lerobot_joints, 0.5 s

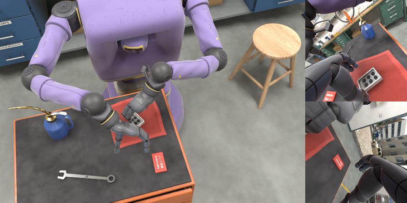R joints 100 32 -74 81 82 -55 -43, 696 -127 976, 55 -9 -83, 17 99 1, 83, tips 17 -9 105, 26 90 107, 7 90 107. L joints 80 8 -59 94 61 -78 12, 527 -77 914, -2 -7 -100, -47 88 -5, 65, tips 17 0 105, 26 -81 106, 7 -81 106. Torso joints 216. Camera 1178 -136 1955, -55 10 -83, 25 97 -4
{"right_j1.pos": 100.3, "right_j2.pos": 32.0, "right_j3.pos": -74.0, "right_j4.pos": 80.5, "right_j5.pos": 81.8, "right_j6.pos": -55.5, "right_j7.pos": -43.4, "right_grip.pos": 100, "right_thumb_x.pos": 17.0, "right_thumb_y.pos": -9.1, "right_thumb_z.pos": 104.5, "right_index_x.pos": 26.3, "right_index_y.pos": 89.8, "right_index_z.pos": 106.7, "right_middle_x.pos": 7.2, "right_middle_y.pos": 89.8, "right_middle_z.pos": 106.7, "left_j1.pos": 80.3, "left_j2.pos": 8.1, "left_j3.pos": -58.7, "left_j4.pos": 94.1, "left_j5.pos": 61.3, "left_j6.pos": -77.8, "left_j7.pos": 12.2, "left_grip.pos": 79, "left_thumb_x.pos": 16.6, "left_thumb_y.pos": 0.0, "left_thumb_z.pos": 105.4, "left_index_x.pos": 26.3, "left_index_y.pos": -80.9, "left_index_z.pos": 106.4, "left_middle_x.pos": 7.2, "left_middle_y.pos": -80.9, "left_middle_z.pos": 106.4, "t1.pos": 216.2}

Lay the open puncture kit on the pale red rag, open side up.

{"right_j1.pos": 100.3, "right_j2.pos": 32.0, "right_j3.pos": -74.0, "right_j4.pos": 80.5, "right_j5.pos": 81.8, "right_j6.pos": -55.5, "right_j7.pos": -43.4, "right_grip.pos": 100, "right_thumb_x.pos": 17.0, "right_thumb_y.pos": -9.1, "right_thumb_z.pos": 104.5, "right_index_x.pos": 26.3, "right_index_y.pos": 90.1, "right_index_z.pos": 106.7, "right_middle_x.pos": 7.2, "right_middle_y.pos": 90.1, "right_middle_z.pos": 106.7, "left_j1.pos": 78.5, "left_j2.pos": 18.9, "left_j3.pos": -53.3, "left_j4.pos": 115.2, "left_j5.pos": 53.6, "left_j6.pos": -74.3, "left_j7.pos": 16.4, "left_grip.pos": 98, "left_thumb_x.pos": 16.5, "left_thumb_y.pos": 8.2, "left_thumb_z.pos": 105.4, "left_index_x.pos": 26.3, "left_index_y.pos": -89.0, "left_index_z.pos": 106.5, "left_middle_x.pos": 7.2, "left_middle_y.pos": -89.0, "left_middle_z.pos": 106.5, "t1.pos": 216.1}
